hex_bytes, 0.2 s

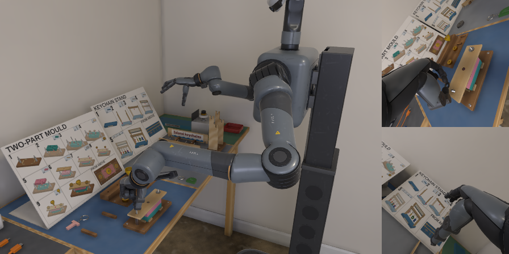R -83 408 1460, -49 86 11, -84 -50 19, 96, tips 17 -13 122, 29 106 123, 6 107 125, -18 107 121. L -183 602 847, -13 99 -4, 53 3 -85, 4, tips 17 -31 107, 25 -58 109, 6 -45 65, -13 -42 58. Camera 682, 0 36 93, 100 -1 0

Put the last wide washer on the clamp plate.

8028008008008007FF00080080080080080080080080080080080080080086A8307F87FE782FFF800800800800800800800800800800800800
